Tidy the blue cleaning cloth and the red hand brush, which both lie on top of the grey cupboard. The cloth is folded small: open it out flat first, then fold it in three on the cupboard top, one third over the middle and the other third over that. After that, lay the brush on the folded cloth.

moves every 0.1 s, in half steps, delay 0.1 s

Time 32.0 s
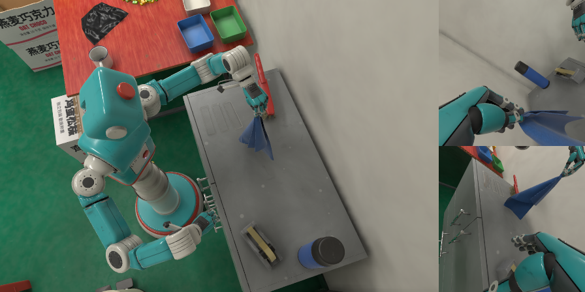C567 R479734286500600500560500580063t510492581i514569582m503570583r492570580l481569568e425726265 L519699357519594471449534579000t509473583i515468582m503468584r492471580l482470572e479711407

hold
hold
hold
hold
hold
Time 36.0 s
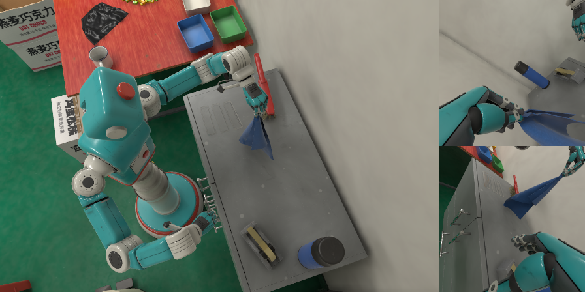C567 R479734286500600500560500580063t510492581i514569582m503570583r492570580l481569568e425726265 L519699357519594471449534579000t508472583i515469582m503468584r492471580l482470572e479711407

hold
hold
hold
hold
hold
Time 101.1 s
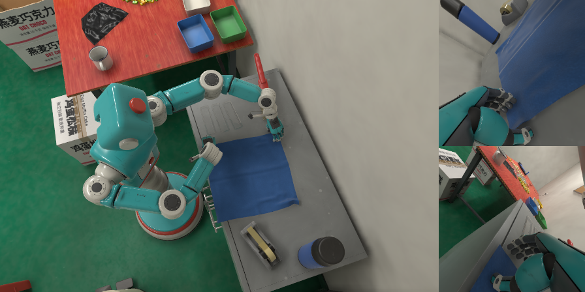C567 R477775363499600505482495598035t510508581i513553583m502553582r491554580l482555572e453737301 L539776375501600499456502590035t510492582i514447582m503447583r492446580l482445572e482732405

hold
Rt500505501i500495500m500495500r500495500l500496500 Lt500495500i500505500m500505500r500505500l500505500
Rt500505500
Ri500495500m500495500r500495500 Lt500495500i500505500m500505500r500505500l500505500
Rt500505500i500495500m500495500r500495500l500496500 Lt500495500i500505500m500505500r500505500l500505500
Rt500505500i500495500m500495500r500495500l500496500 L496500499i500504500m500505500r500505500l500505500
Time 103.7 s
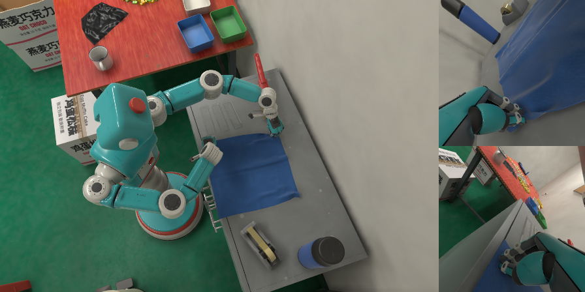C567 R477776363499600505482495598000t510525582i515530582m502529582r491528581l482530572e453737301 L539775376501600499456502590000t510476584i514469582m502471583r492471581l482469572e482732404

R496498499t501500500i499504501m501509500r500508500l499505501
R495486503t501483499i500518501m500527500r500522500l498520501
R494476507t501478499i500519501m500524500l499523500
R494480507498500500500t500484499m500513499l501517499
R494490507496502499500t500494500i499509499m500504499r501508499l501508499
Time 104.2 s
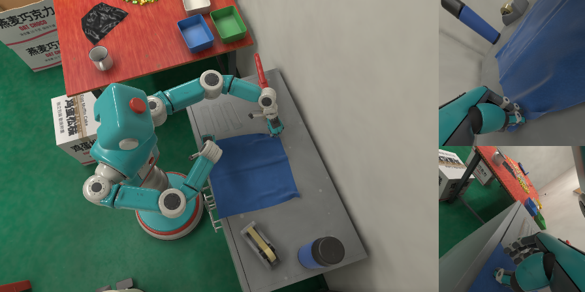C567 R477773364499600505482495598029t510511582i515547583m502551583r491547581l480549573e454736301 L539775376501600499456502590000t510476584i514468582m502471583r492471581l482469572e482732405

R495498505494502499500l501504499
R495498505494502499500t500501500
R496498507494500499500t500501500i500501500
R496500507494500499500
R495504503
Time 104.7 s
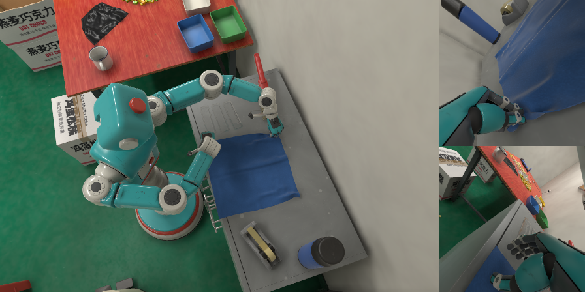C567 R476772366500600500483499598034t510508582i514553583m503553582r492553580l482555572e454734304 L539775376501600499456502590000t510476584i514469582m502471583r492471581l482469572e482732405

R496508499
R497510497
R496510499
R496510499
R496510499
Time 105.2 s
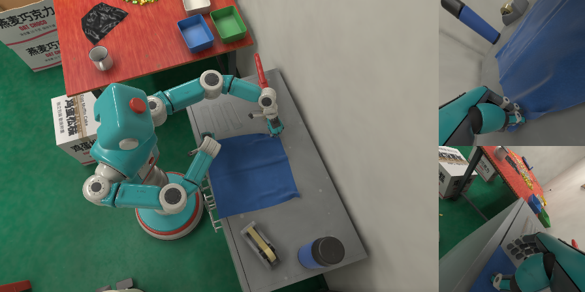C567 R476774366500600499483501598034t510509582i514553583m503553582r492553580l482555572e454735304 L539775376501600499456502590000t510476584i514469582m502471583r492471581l482469572e482732405

hold
hold
Rt500502500i500499500m500499500r500499500l500498500
Rt500505500i500495500m500495500r500495500l500494500
Rl500493500
Rt500505500i500495500m500495500r500495500l500494500
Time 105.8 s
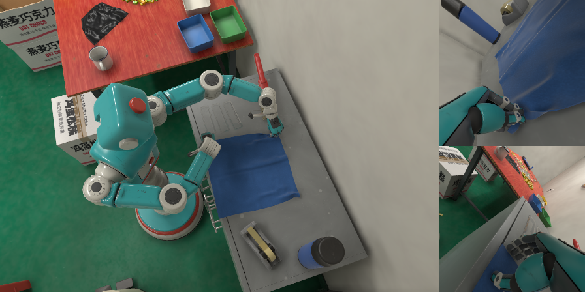C567 R476776366500600499483501598030t510511582i514550583m503550582r492550580l482551572e454736305 L539775376501600499456502590000t510475584i514469582m502471583r492471581l482469572e482732405

Rt500504500i500495500m500495500r500495500l500494500
R496502499t500504500i500495500m500495500r500495500l500495500
R496504499t500504500i500495500m500495500r500495500l500495500
R496506499t500505500i500495500m500495500r500495500l500495500
Rt500505500i500495500m500495500r500495500l500495500
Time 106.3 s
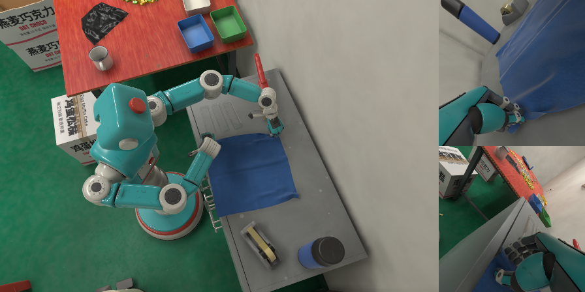C567 R476776366500600499483501598019t510514582i514543583m503543583r492543580l482543572e454736305 L539775376501600499456502590000t510475584i514469582m502471583r492471581l482469572e482732405

Rt500506500i500495500m500495500r500495500l500496500
R498504500t500507500i500495500m500495500r500495500l500496500
Rt500503500i500495500m500495500r500495500l500496500
Ri500494499m500495500r500495500l500495500
Ri500494499m500495500r500495500l501495500
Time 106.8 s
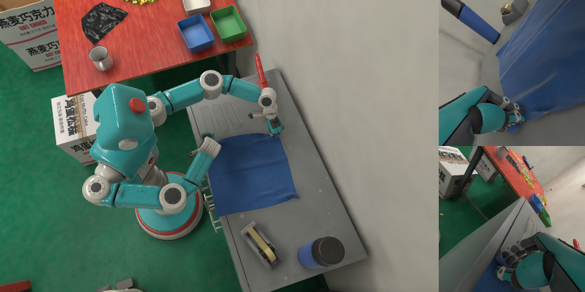C567 R476776366500600499483501598009t510517583i514536583m502535583r492535580l481536572e454736305 L539775376501600499456502590000t510475584i514469582m502471583r492471581l482469572e482732404

Ri500495499m500495500r500495500l501495500
R496504499i500496499m500495500r500495500
Rt500508498i500499499m500499499
Rt501517495i499494498m501497498
Rt503525491i498491496m501495497
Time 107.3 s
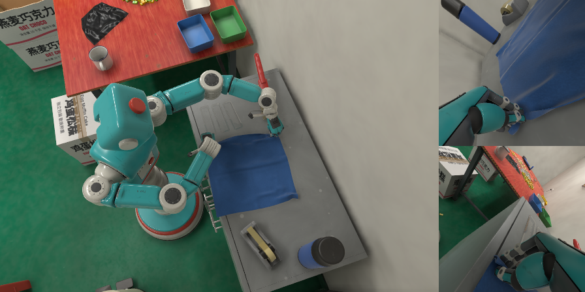C567 R476776366500600499483501598002t509518582i514530582m502530583r492529581l482530572e454736305 L539775376501600499456502590000t510475583i514469582m502472583r492471581l482469572e482732404

Rt503524490i498490495m501494497
R496504499
Rt503523490m501493496
Rt503523490i498489494
Rm502493497
hold
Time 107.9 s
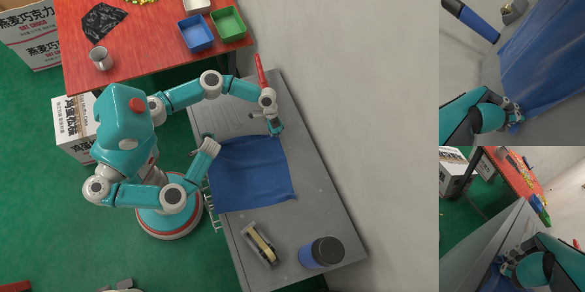C567 R476776366500600499483501598000t510522582i514531582m502530583r492528580l482530572e454736305 L539775376501600499456502590000t511474583i514468582m502472583r492471581l482469572e482732404

hold
hold
Lt503477488
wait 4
R497484497504498499500 L494478500
R495462495506496500500 L491456502
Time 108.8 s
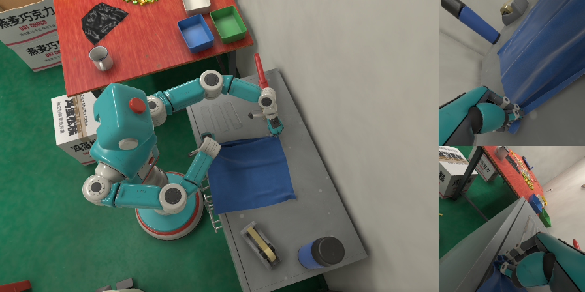C567 R476776366500600499483501598000t510522582i514531582m502529583r492528580l482530572e454736305 L539775376501600499456502590000t509469582i514470582m502471583r492471581l482469572e482732404

R494444492508494502500i498487493 L486440505
R492436490510492502500 L483434510500498500500
R490432489512492503500e501474488 L481432512502496500500
R490432489512492503500e501460488 L483434512502494500500
R493434488512492503500t502522490m502493496e499456489 L483434512502494500500
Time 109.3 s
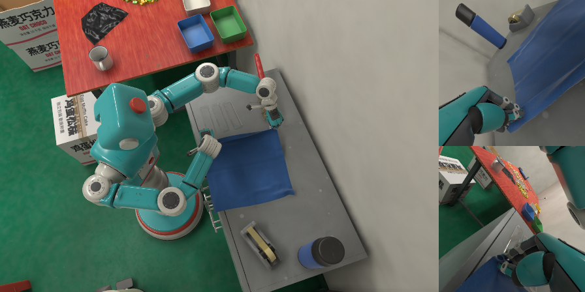C567 R475762365498600507477493597000t510523582i515531582m502529583r492528580l482530572e454731301 L537761378501600499455501589000t509469582i514470582m502470583r492471581l482469572e479726409

R493436488512492503500e496458491 L483436512502494500500
R492442490510492502500e497464495 L483444512500494500500
R494454492508494502500e499472498 L485456509
R495472495e500488500 L490472506
R497490497502498500500e501498502
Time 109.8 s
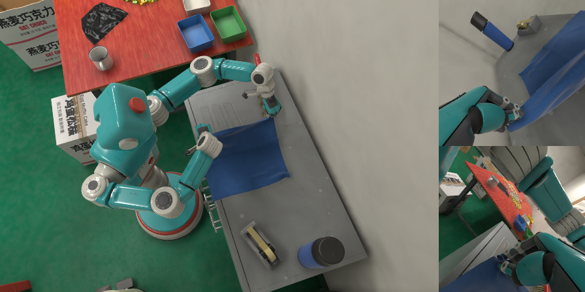C567 R474746363495599516471483594000t510524582i515532583m502529583r492528580l482530572e453720298 L533746381501600500451501587000t509469582i514470582m502470583r492471581l482469572e476722412

Re501502502 L496498499
R496500499
hold
hold
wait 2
R499520487508500502500 L500520484507498504500
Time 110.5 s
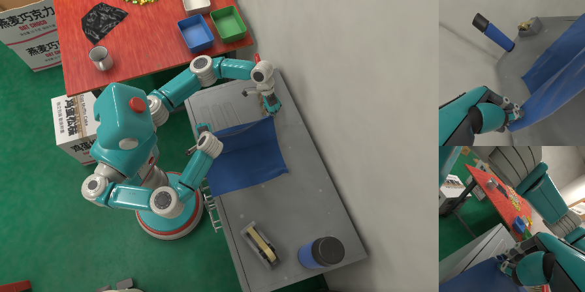C567 R474745362494598517470483594000t510524582i515532583m502529583r492528580l482530572e453719298 L533744381501600500451501587000t509469582i514470582m502470583r492471581l482469572e476722412

R501540473517500504500 L503542470515498508500
R502548468521500505500 L505552462518500511500
R502548469521500505500 L505550464518500509500
R501548471519500507500 L502548468523498500500
R501548471519500507500 L501546471529498491500
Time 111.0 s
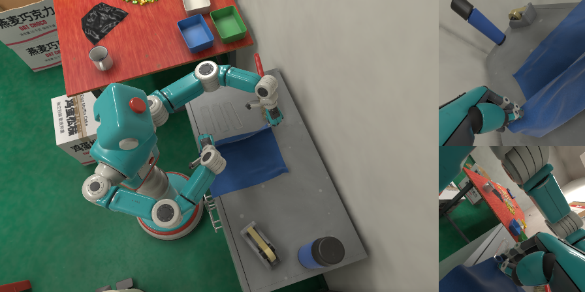C567 R475753358491596528471470591000t510524582i515532583m502529584r492528580l482530572e452730291 L535753376495599510451489586000t510469582i514470582m502470583r492471581l482469572e481723406

R503548472521500505500 L501544471532498487500
R503550470521500505500e485548492 L501544471532496487500
R503548472519500507500e486542497 L501542473528496488500
R501544478517500506500e489538503 L502542476525496492500e518504461
R500538484516500504500e492532508 L501538480522496495500
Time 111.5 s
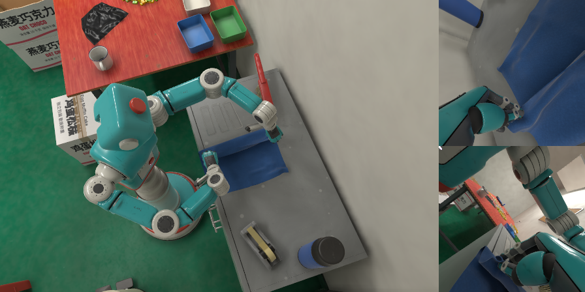C567 R477768350485587547474451583000t510524582i515532583m502529584r492528580l482530572e447744288 L536767368502593538446469578000t510469582i514470582m502470583r492471581l482469572e484725401

R497530487512500503500 L500530485517496496500
R496516493 L498518493
R497504497502500500500
hold
hold
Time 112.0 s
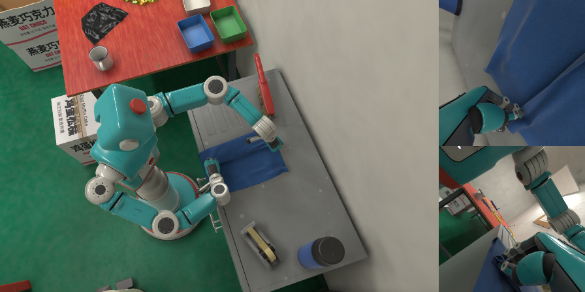C567 R477774347483582554475443578000t510524582i515532583m502529584r492528580l482530572e446749289 L537774365503587549443461573000t510469582i514470582m502470583r492471581l482469572e486726395

R496496501490500498500 L496494499492502500500t503479489
R495494503479500493500t501513494i498494497m501500498r499506501l498505502 L498492500481504501500t502489495i499504498m501500499r499494501l498495501
R495494505475500492500t500497500i500510501m499515501r498519502l497515502 L498490501477506502500t501508500i501490501m500486501r498483502l497486502
R493494504475500492500t500485501i500519501m499524501r499524500l500522500 L496490501477506500500t500522500i500480501m499478500r499478500l499478500
R494494500477500492500t500482501i500518500m501522499r500518499l501520499 L496492499479504501500t501525500i500480500m501479499r500479500
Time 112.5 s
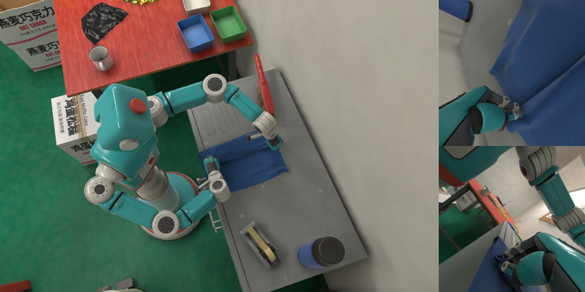C567 R477774348486588545473453584000t510525581i514534583m502533583r491534582l480535574e447746288 L538773365503592539446469578000t509468581i515467582m502467583r491465582l480465573e485726398

R497494497479500493500i500515499r502507498l502512498 L497496497481502501500t500520500i499484500m501486499r501489498
R499496498479500493500t500494499i500507499m501504498r501505499l501505499 L497496495483500502500t500509499m501494499r501495499l501494499
R499496498479500493500 L497496497484498500500t500502500r501499499l501497499
R497496497479500493500r500503500 L497496497484498500500
R497496497481500493500 L497496497485500500500
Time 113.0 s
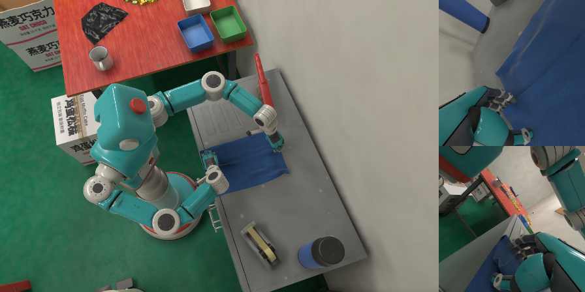C567 R477773347492596526471473592036t510508582i514554583m503554582r491553580l481555572e449739288 L538772364503597522447483583036t510493582i514446583m503446583r491446581l481445572e484728401

R497498497488500497500 L496496499490500499500
hold
hold
hold
R496498499485500494500 L493494502496502501500
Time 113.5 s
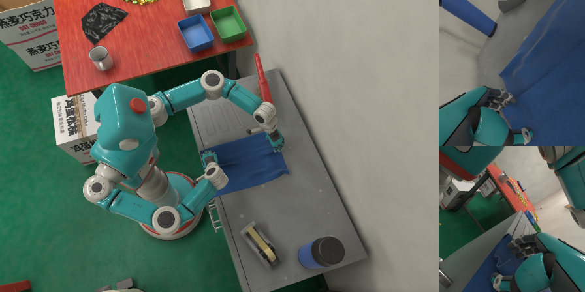C567 R478773347495598517470482594036t510508582i514554583m502554582r492554580l481555572e450737288 L538771364503599515447489584036t510492582i514446583m503446582r492446580l482445572e483728402

R496496499469500490500 L492490508489504503500
R498496500464500487500e513454522 L489486510487504503500
R499498498466500487500 L489486510485504502500
R502498484475500492500e507488514 L490490508485504502500
R505498472486500497500e499506498 L492494508487502501500
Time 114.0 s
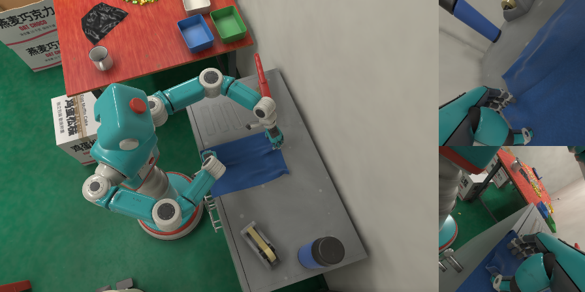C567 R478773346502600497470504595036t510508582i514554583m502554582r492554580l481555572e452728292 L537770365501600507449494586036t510492582i514446583m503446582r492446580l482445572e482729405

R507498465494500499500 L492496506488504497500
R508498461 L490498508487504495500
R510498461 L490502508487504493500
R510498461 L492504508487504493500
R509492463504502501500 L494508507489502493500
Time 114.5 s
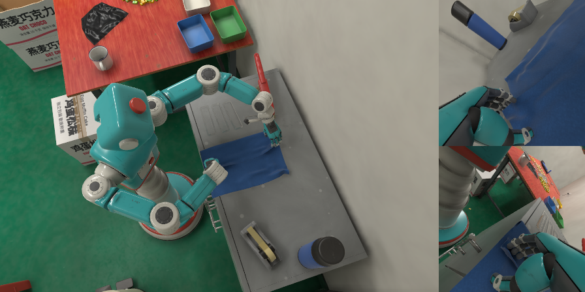C567 R481772337504599487470514594036t510508582i514554583m502554582r492554580l481555572e450729288 L535769368504600493452507588036t510492582i514446583m503446582r492446580l482445572e479730409

R511482466508502502500 L495510505489502495500
R512476468512504503500 L495512503491502496500
R512474470512504503500 L495514503493500496500
R509472471512504503500 L494514500495498497500
R509472473512502503500 L496512499495500497500
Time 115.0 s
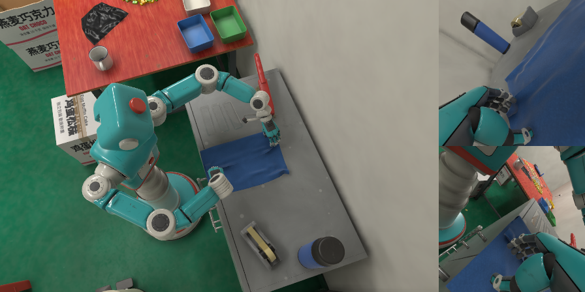C567 R485768328502600494472506596036t510508582i514554583m502554582r492554580l481555572e448729284 L535772369508598484454518587036t510492582i514446583m503446582r492446580l482445572e477732411

R504482483508502502500 L496506499497500497500
hold
hold
L496500499
hold
L497498497t500514500i500488500m500489500r500488500l500489497
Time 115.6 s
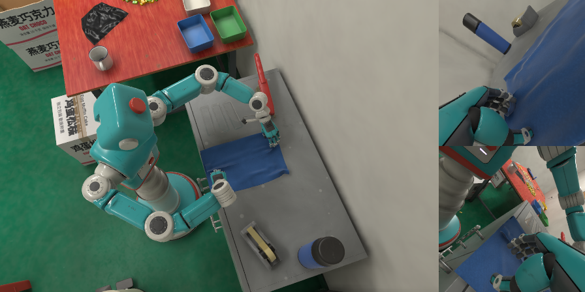C567 R487764325500600500473500596036t510508582i514554583m502554582r492554580l481555572e448729283 L535774369510598482454521587036t510492582i514446583m503446582r492446580l482445572e477733411

L499498496t500521497i500485499m500485500r500486500l500486496
L500500494t500522495
L500502494t501518494i500494499m500493500r500493499
L500498494t501510495
L498496493t501504498r500498500
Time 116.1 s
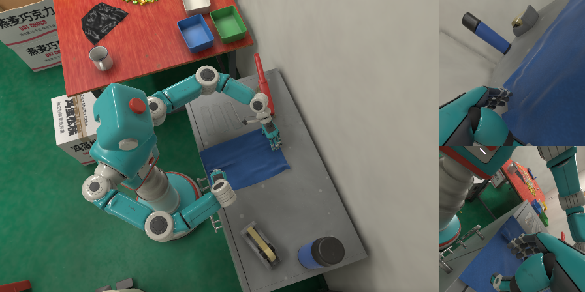C567 R487764325500600500473500596036t510508582i514554583m502554582r492554580l481555572e448729283 L536774368510598482454520587063t510514578i514430582m503431583r492431580l482432568e478733410

L498498493t500499501
L498498493t501493504
L500498494t501492504
L500498494t499492503
L500500492t499493503
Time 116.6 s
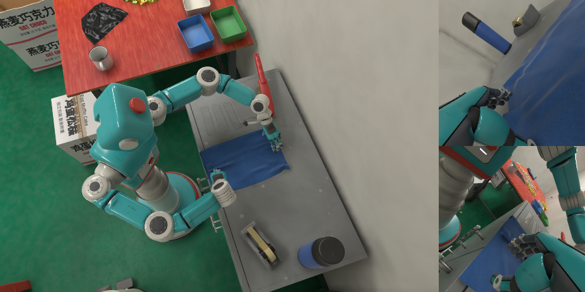C567 R486764325500600500473500596036t510508582i514554583m502554582r492554580l481555572e448729283 L536774366510598482454521587063t511512580i514430582m503430583r492430580l482432568e478733409

L500500492t499493502
Lt499494502
L497498497t499494502
hold
hold
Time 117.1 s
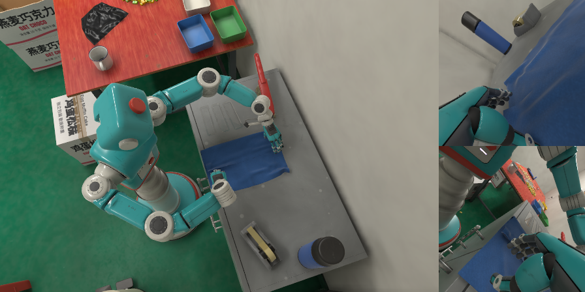C567 R487764325500600500473500596036t510508582i514554583m502554582r492554580l481555572e448729283 L537774365510598482454520587063t509506582i514430582m503430583r492430580l482432568e479733408

hold
L497468495t501488500i500511501m500511500r500511500l500509504
L499442487500500500500i500512501m500512500r500512500l500510504
L507450465505494503500t501490500i500512500m500511500r500511500l500511503
L515474440513488507500t500501500i500499500m500501500l500503501
L520488427516484510500t500493500i500504500m500504500r500507500l500504499
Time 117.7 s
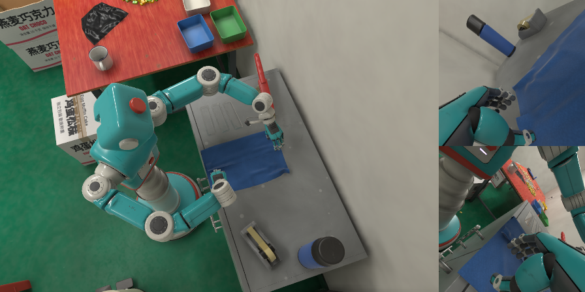C567 R487764325500600500473500596036t510508582i514554583m502554582r492554580l481555572e448729283 L538766362509598484453519586043t510494582i514442583m503441583r492441580l482443573e480731407

L521492425516484510500t500497500m500505500r500504500l500500499
L519494426516484510500t500498500i500502500m500505500
L517494432515486508500t500501500i500499500m500501500
L509496457509492504500t500491498i500503499m500502499
Lt500500499i500503500m500501500
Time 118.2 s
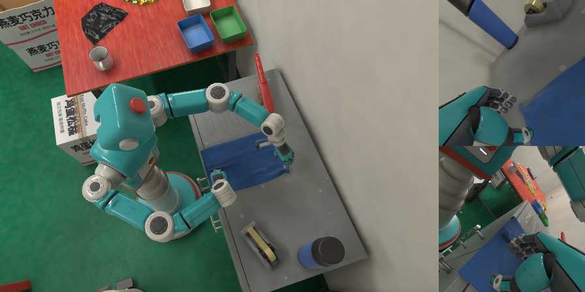C567 R487764325500600500473500596036t510508582i514554583m502554582r492554580l481555572e448729283 L544765345501600498441503581036t510492583i514445583m503446583r492446580l482446572e489727386

Lt500494499m500503500
Lt500505500m500500501
Lm500499500
Lm500499500
hold
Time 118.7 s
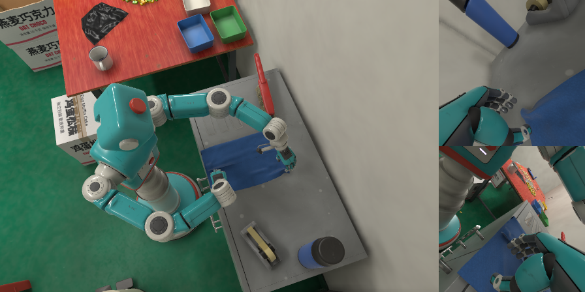C567 R487764325500600500473500596036t510508582i514554583m502554582r492554580l481555572e448729283 L545764342500600500439500579033t510490582i514447583m503447583r492446580l482445572e489727383

L492498500
hold
hold
hold
R500520485504496501500 L496518493
R505540472508494502500 L497538487
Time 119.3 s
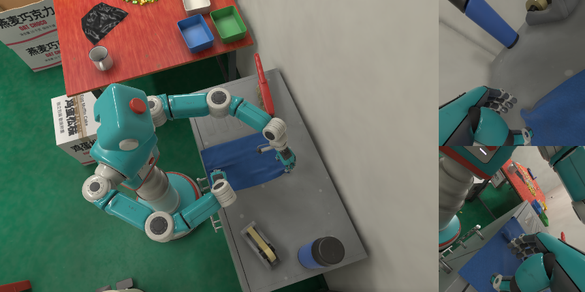C567 R487764325500600500473500596036t510508582i514554583m502554582r492554580l481555572e448729283 L545764341500600500439500580035t510492582i514447583m503447583r492446580l482445572e489727384

R506542475506494501500 L497542489
R501536486 L495534495
R497530495 L492526498
R494524499 L492520500
L494510500
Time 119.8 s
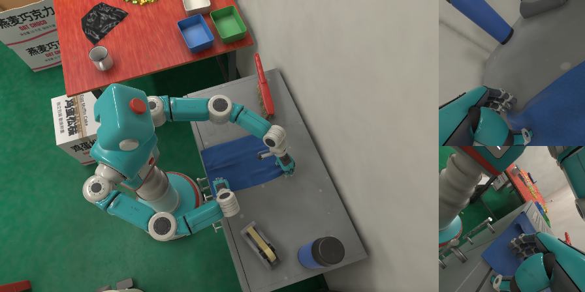C567 R488774320499600503470497595036t510508582i514554583m502554582r492554580l481555572e448735284 L546774339500600500439500579035t510492582i514447583m503447583r492446580l482445572e489732380

R496502499 L494502500
R496502499
Rt500500501
Rt500499501 Li500500499
Rt500505500i500495500m500495500r500495500l500496500 Lt500495501i500505500m500505500r500505500l500504500
Rt500505500 L492502500
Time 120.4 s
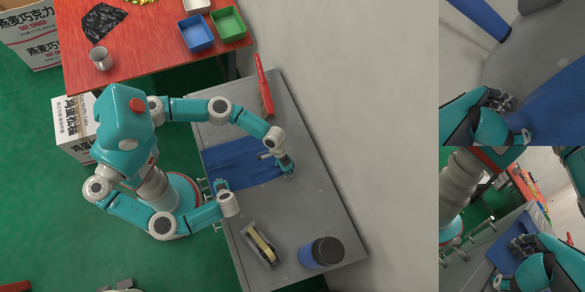C567 R488776320499600503470497595036t510508582i514554583m502554582r492554580l481555572e448736285 L546776339500600500439500579035t510492582i514447583m503447583r492447580l482445572e489733379

Ri500495500r500495500 Lt500495500i500505500m500505500r500505500l500504500
R496502501502500500500t500505500i500495500m500496500r500495500l500496500 L494502500t500495500i500506500m500505500r500506500l500504500
Ri500495500m500496500r500495500l500496500 Lt501495500i500507500m500505500r500506500l500504500
Rt500501500i500495500m500496500r500495500l500496500 Lm500505500r500506500l500504500
Ri500495500m500496500r500495500l500495500 L494504500t501494500i500508500m500506500r500506500l500505500
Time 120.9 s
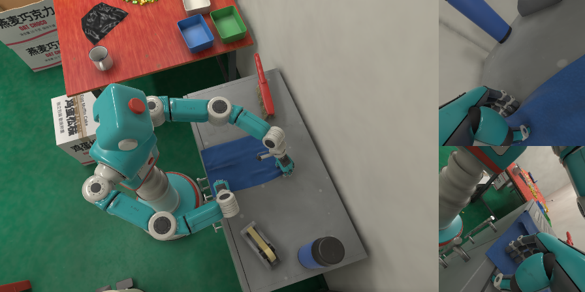C567 R488776320499600503470497595027t510509582i514546583m502546582r492546580l481548572e448736285 L545775339500600500439500579022t509487582i514454583m503455583r492456581l482452572e489733379

Ri500495500m500496500r500495500l500495500 Lt500494500i500509499m500506500r500506500l500505500
Ri500495500m500496500r500495500l501495500 L493504502t500494500i500509499m500506500r500506500l500505500
Ri500495500m500496500r500495500l501494500 L493504502t500494500i500511499m500506500r500506500l500505500
Ri500495500m500496500r500494500l500494500 Lt500494500i500509499m500506500r500506500l500505500
Rt500501500i500495500m500496500r500494500l500494500 Lt500494500i500507499m500506500r500506499l500505500
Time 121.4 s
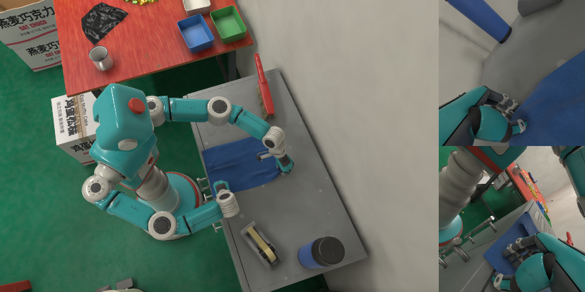C567 R488776320499600503470497595021t509509582i514539583m502540582r492538580l482541572e448736285 L545775339500600500439500579006t510480583i514464583m503463583r491464581l482460572e489733379

Ri500494499m500495500r500494500l500494500 Lt500493500i500506498m500506500r500506499l500506500
Ri500494499m500495500r500494500l500494500 Lt500492499m500506499l500506500
Ri500495499m500495500r500494500l501494500 L496502501i499501500m500502499l501506500
Ri500496499m500495500 Lt501487496i499505498m500504498
Rm500495500 Lt502481493i498509496m501505497
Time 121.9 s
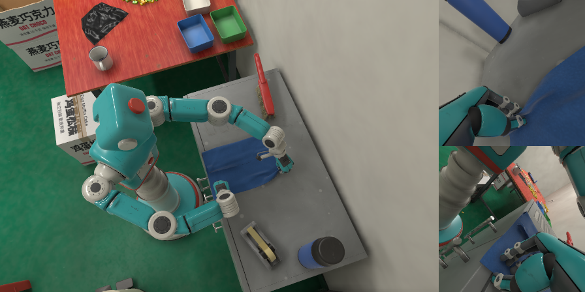C567 R488776320499600503470497595014t510509582i514531582m502533582r491529581l481532573e448736285 L545775339500600500439500579000t510477583i514468583m502469584r491471580l482468573e489733379

R496504501m500495500 Lt502478491i498510495m501507497
Rt500511499i499496498m500500499 Lt502478491i498510495
Rt501518497i498493497m500499499 L494504499
Rt502523495i498492496m501499498
R496502501t502520495m501497499
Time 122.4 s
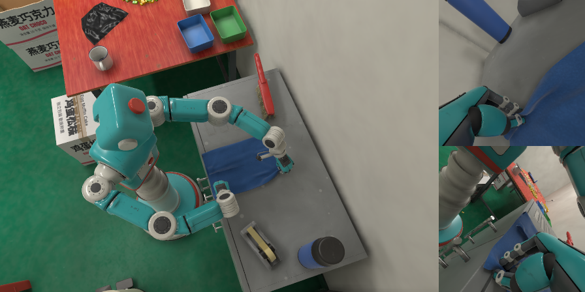C567 R488776320499600503470497595001t510516581i513525580m502529581r491528581l482530573e448736285 L545775339500600500439500579000t509476583i513468582m504470584r491471580l482469572e489733379

R496502501m501497499 Li499511495
Rt501516495
L496502501
R496504501m499497499
hold
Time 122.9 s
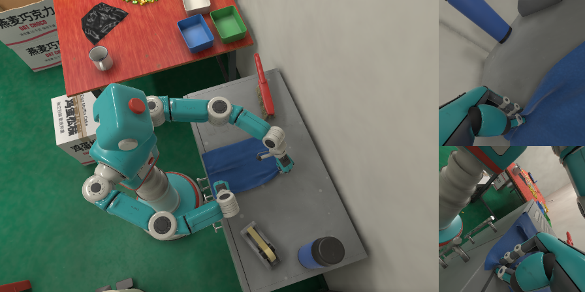C567 R488776320499600503470497595000t511517581i513526580m504528581r491528581l482530573e448736285 L545775339500600500439500579000t510476583i515469582m504469584r491471580l482470572e489733379

L494504500
Rt501517495
hold
Rm500497499
R496502501
hold
Rm500497498 L494502500
hold
R496504501
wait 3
R495494503500500500500 L493494504
R494486507498500500500 L490488506
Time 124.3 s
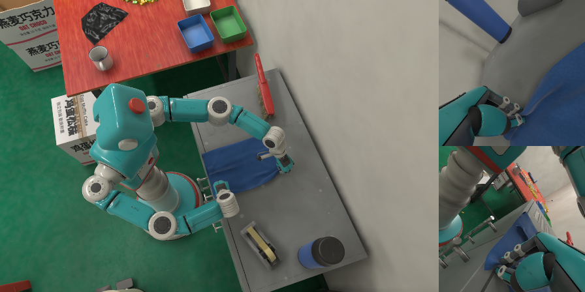C567 R488776320499600503470497595000t511517582i513526580m503527582r491528581l482530573e448736285 L545775339500600500439500579000t510476583i515469582m504469584r491471580l482470572e489733379

R494478509 L490480508500502500500
R492474508497500497500 L490476508
R492474506 L490476508500504500500
R495478505498500500500 L490480508
R495486503 L491488504
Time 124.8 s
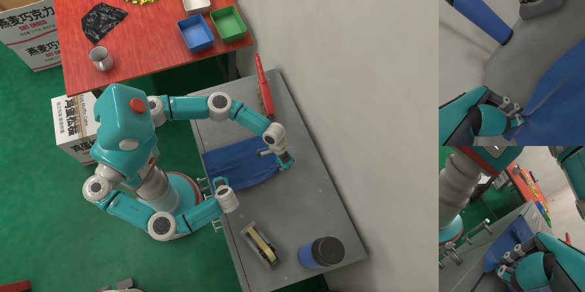C567 R488772322500600501470499595000t511518582i513527580m503528582r491528581l482530573e448733284 L545772341500600500440500580000t510476583i515469582m504469584r491471580l482470572e489731382

hold
hold
hold
hold
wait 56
R491480520494500499500 L489480518497500497500
